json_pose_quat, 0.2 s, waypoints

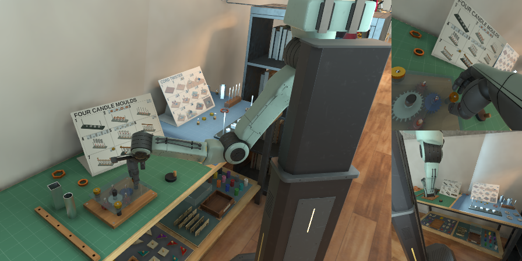R 143 605 80, 0 0 -100, 98 19 0, 35, tips 19 29 149, 31 83 150, 8 83 150, -13 48 77. Base. Camera -835 508 821, 87 -13 -47, -14 -99 3
{"arm": {"position": [0.143, 0.605, 0.080], "rotation": [0.001, 0.635, 0.773, 0.002], "gripper": 0.035, "thumb": [0.019, 0.029, 0.149], "index": [0.031, 0.083, 0.150], "middle": [0.008, 0.083, 0.150], "ring": [-0.013, 0.048, 0.077]}, "base": [0.000, 0.000, 0.000]}

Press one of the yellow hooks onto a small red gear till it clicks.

{"arm": {"position": [0.150, 0.601, 0.098], "rotation": [0.001, 0.648, 0.762, 0.002], "gripper": 0.034, "thumb": [0.019, 0.030, 0.149], "index": [0.031, 0.082, 0.150], "middle": [0.008, 0.082, 0.150], "ring": [-0.013, 0.048, 0.079]}}
